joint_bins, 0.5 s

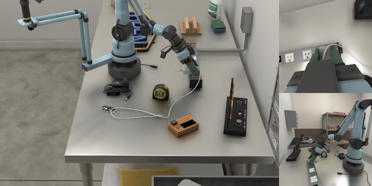R joints -23 -1 148 16 60 -31, 288 181 70, 36 42 -83, 76 -65 0, 40. Camera 1464 -1047 1053, -66 51 -55, 62 78 -2

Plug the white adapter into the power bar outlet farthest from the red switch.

128 128 128 128 128 128 175
